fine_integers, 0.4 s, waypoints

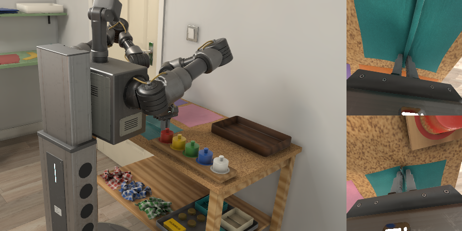R 341 -105 13, 0 0 -100, -99 17 0, 11. L 381 98 13, 0 0 -100, -99 17 0, 11. Base. Camera -838 -1049 687, 74 56 -36, 62 -78 6
34087,-10538,1319,20264,-24006,-20,1103,38053,9760,1317,-20209,24013,-32,1146,0,0,0

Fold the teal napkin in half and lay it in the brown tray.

34120,-10542,1106,20261,-23996,5,366,38157,9759,1114,-20253,24057,64,431,-1,0,4
